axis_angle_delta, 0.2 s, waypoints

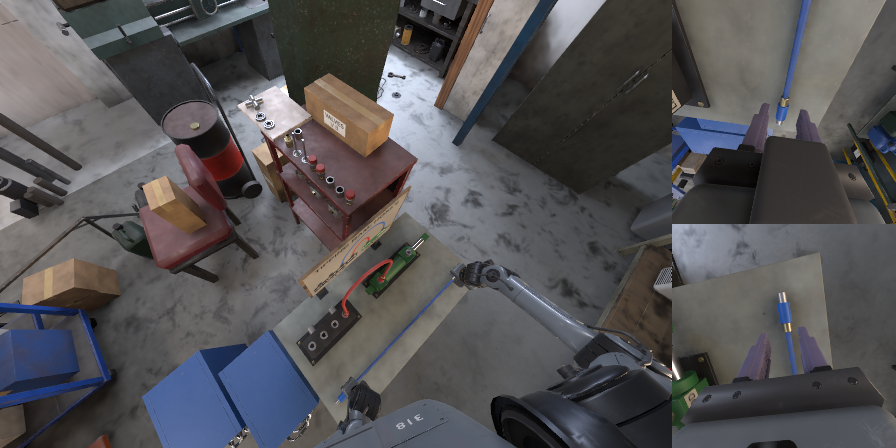R 241 -576 71, 10 -25 -96, -93 -37 0, 40. L 14 -6 71, -5 15 -99, -93 -37 -1, 40. Base. Camera 218 -20 1028, 40 -14 -90, -33 -95 0

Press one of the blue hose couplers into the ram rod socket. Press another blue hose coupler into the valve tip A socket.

right position: -0.4 -0.1 -2.9; rotation: 0.82 -0.27 -0.50 0.5
left position: 0.0 0.0 -3.0; rotation: -0.72 -0.46 0.52 0.2
base: 0.0 0.0 0.1
